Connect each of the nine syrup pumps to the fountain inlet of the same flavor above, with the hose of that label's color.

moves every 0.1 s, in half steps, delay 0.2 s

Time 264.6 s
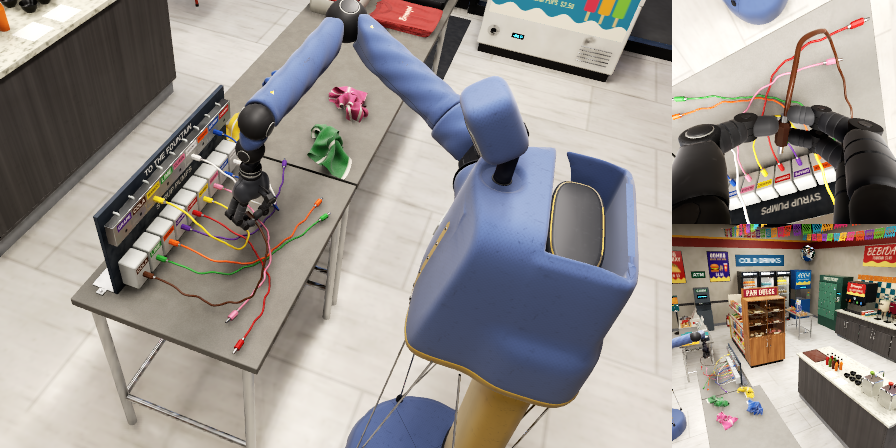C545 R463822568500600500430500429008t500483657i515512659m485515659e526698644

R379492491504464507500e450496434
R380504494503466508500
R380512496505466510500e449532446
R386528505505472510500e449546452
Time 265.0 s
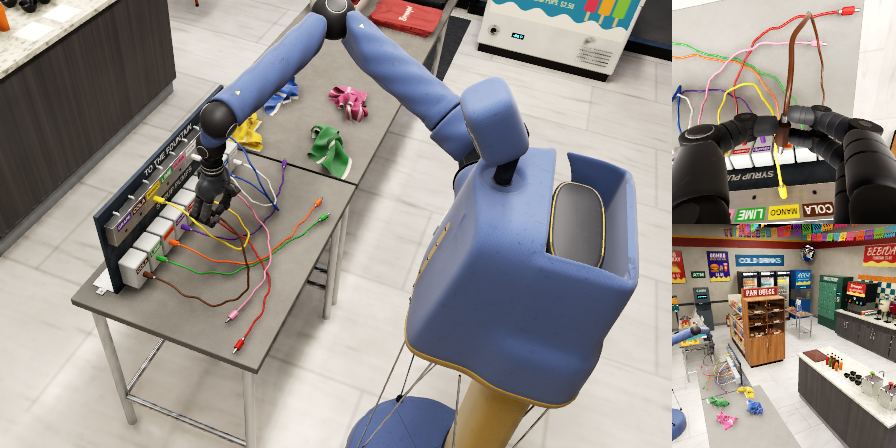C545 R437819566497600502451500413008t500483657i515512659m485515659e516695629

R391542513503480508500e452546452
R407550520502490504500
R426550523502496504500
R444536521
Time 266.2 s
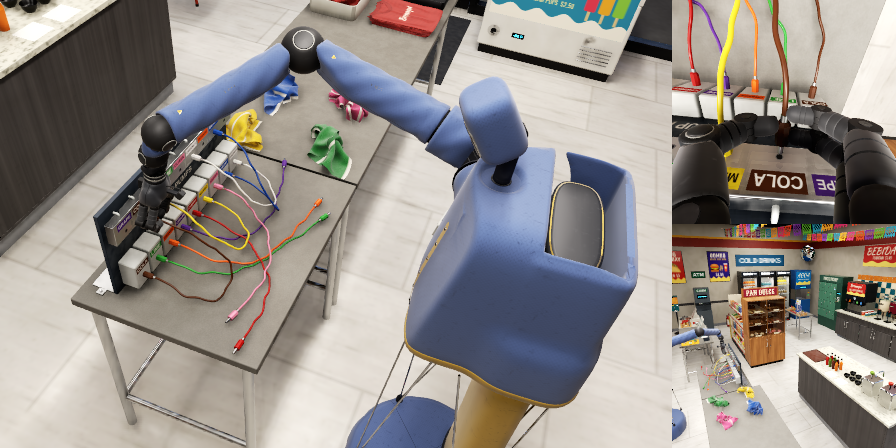C545 R400833572491600503469500405008t500483657i515512659m485515659e502710614

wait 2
R496496499498500496500
R492496500
R490496502498500496500
R493498502
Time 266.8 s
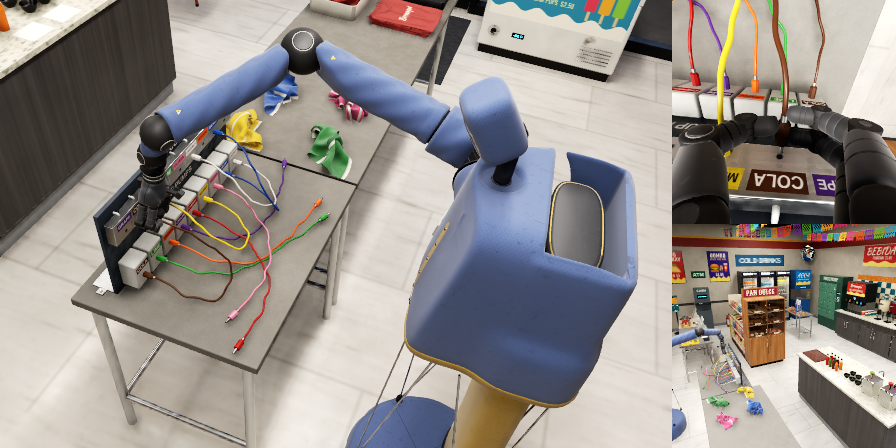C545 R399833572493600502469500405008t500483657i515512659m485515659e501710613

R494498500
R496498499
R497496500
hold
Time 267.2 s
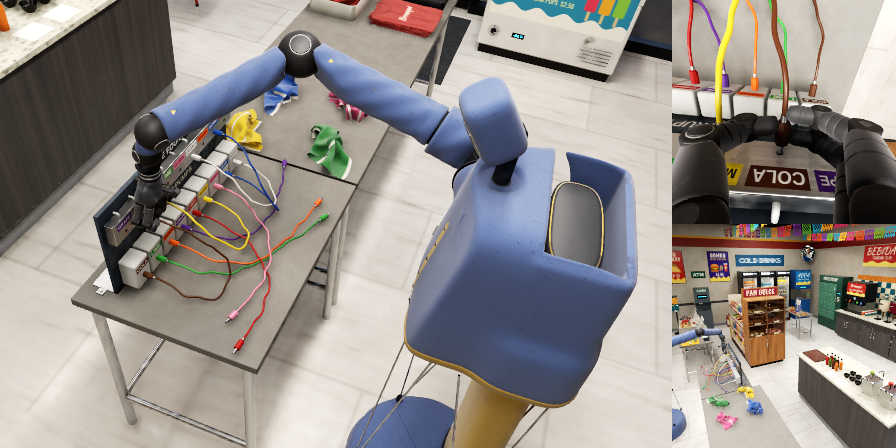C545 R397833573494600502469500405008t500483657i515512659m485515659e500711611

hold
hold
R497496497501500501500
R492496500
R490498502
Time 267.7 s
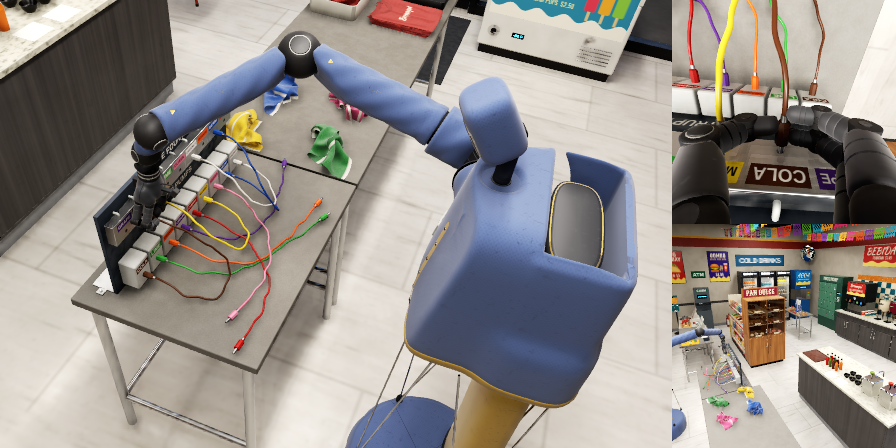C545 R397833573493600502469500405008t500483657i515512659m485515659e500711611

R489498503500500503500
R489498503
R489496503
R486496503501500501500
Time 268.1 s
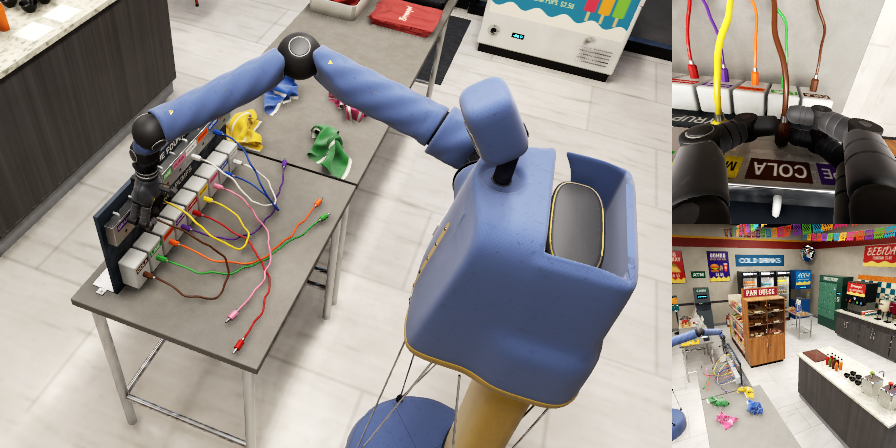C545 R395833574492600502469500405008t500483657i515512659m485515659e499712610

R483496503
R482496505500500503500
R485498505500500503500
R483498506
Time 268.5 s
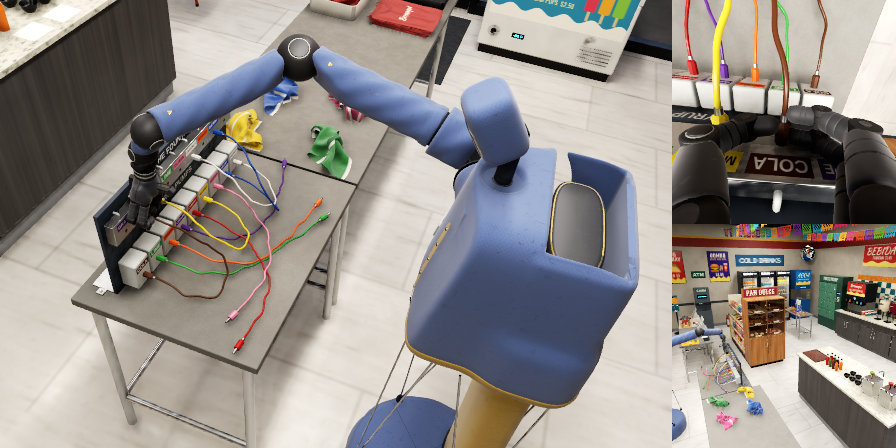C545 R393833574491600503469500405008t500483657i515512659m485515659e499712609

hold
hold
hold
R494498500e498496493
R503498497t500517490i500487493m500486492e501494499
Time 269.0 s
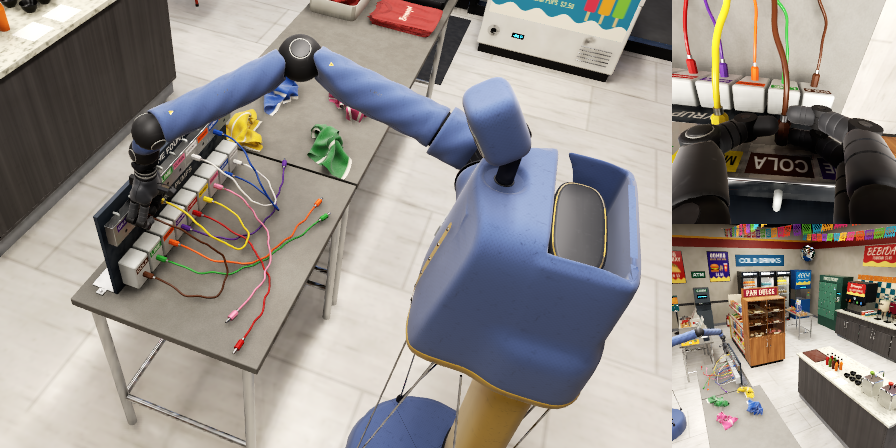C545 R393833574490599503469500405008t500483657i515512659m485515659e499713609

R503498497t500504497i500500498m500498497
R503496497t500495501i500509501m500506500
Rt500493502i500511502m500508501
Rt500493502i500510502m500507501
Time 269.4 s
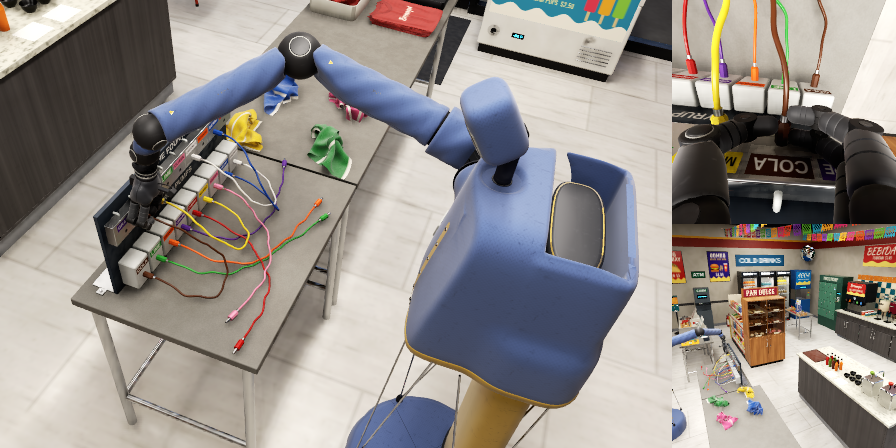C545 R393833574490599503469500405010t500482657i515514658m485516659e499711610

Rt500496501i500504501m500504501
Rt500499500m500501500
Rt500501500
Rm500499500
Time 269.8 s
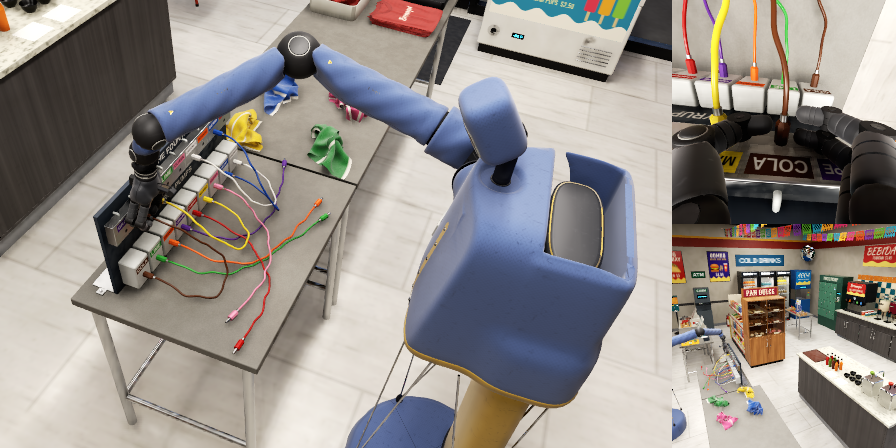C545 R393833574490599503469500405026t500475659i515523660m485523660e499711610

hold
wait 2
R511476494498500496500t500499500m500501500
R522454488497500492500
R536438479497494489500
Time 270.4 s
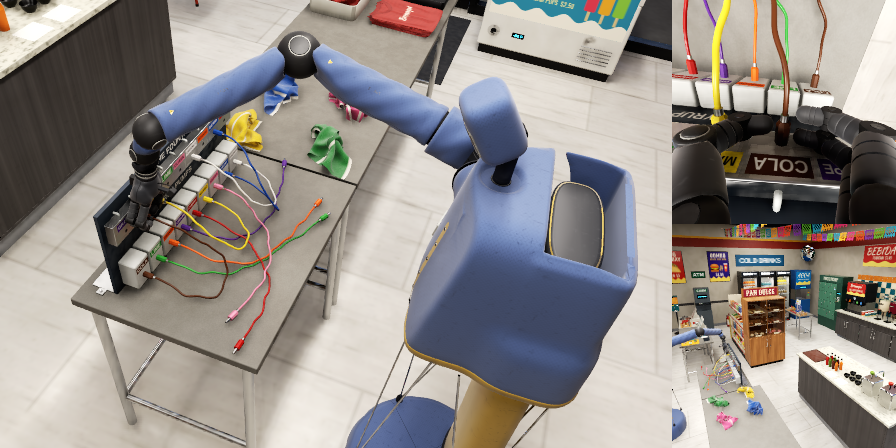C545 R394831574492600502469500405024t500476659i515523660m485522660e500710610

R550440467497486486500
R563454444498474490500
R577476424500460494500e513460495
R584490414501450496500
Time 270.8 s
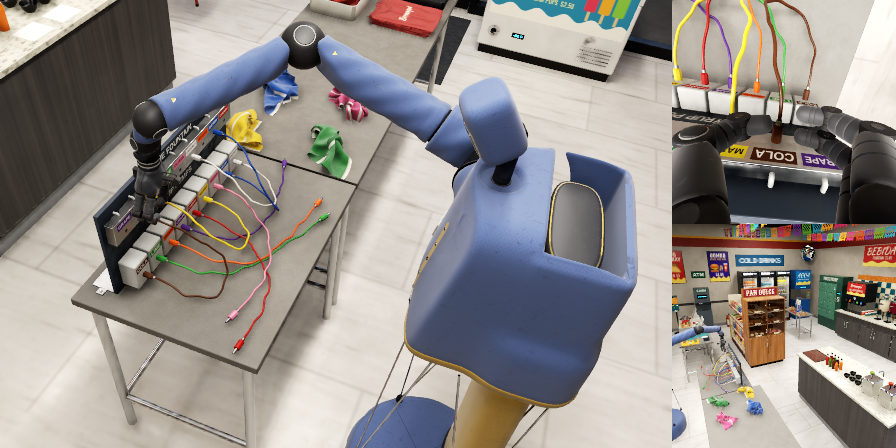C545 R404820567499600500479500402025t500475659i515523660m485523660e503701611

R587494411501448499500
R588496410499448499500
R589498411500446497500e507474490
R587502411500446497500e502474480
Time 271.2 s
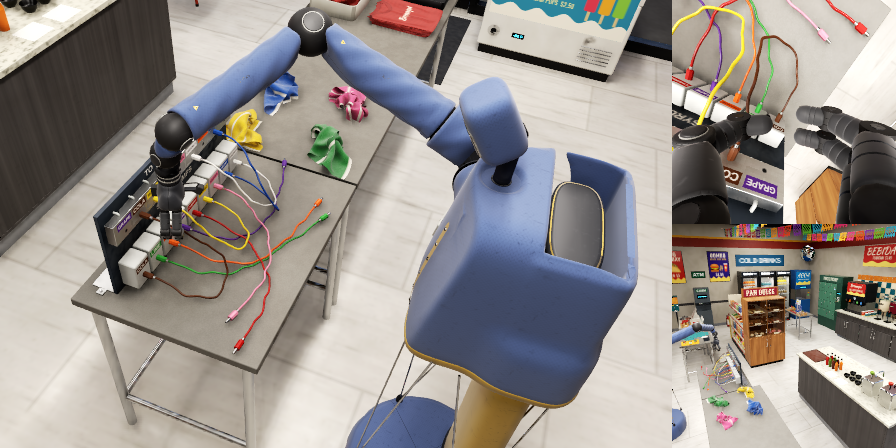C545 R423818549499600500517500401025t500475659i515523660m485523660e506693611

R585510410500446497500e498482476
R580526416499448499500e492496476
R571538424499450499500
R555540445499460499500
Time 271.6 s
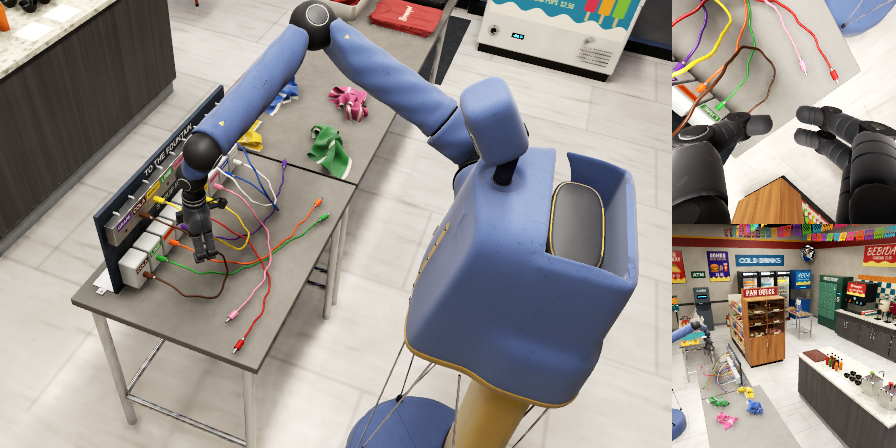C545 R441821531499600501554501416025t500475659i515523660m485523660e507688606

R537536464499472499500
R522530477499482499500
R516530483500488500500
R518546481500486500500
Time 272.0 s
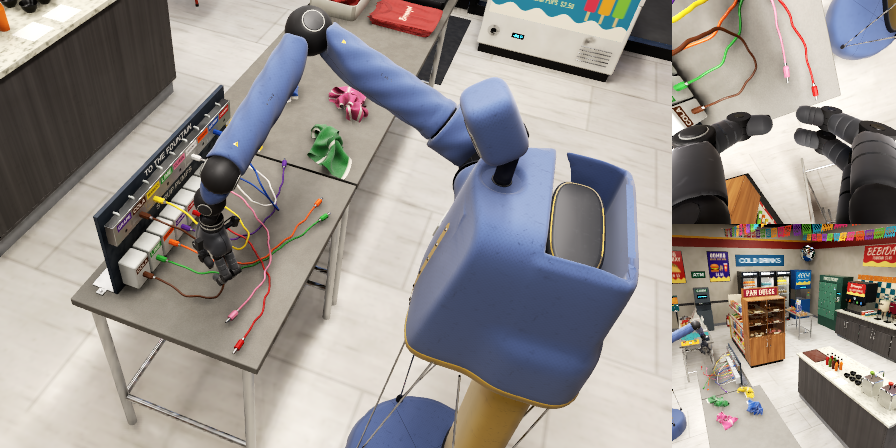C545 R450829522500600500572500431025t500475659i515523660m485523660e504690602

R521572478499482501500e477544489
R515596484497484503500e473560494
R510612490496488502500e470578499
R505620494494492503500e472588504
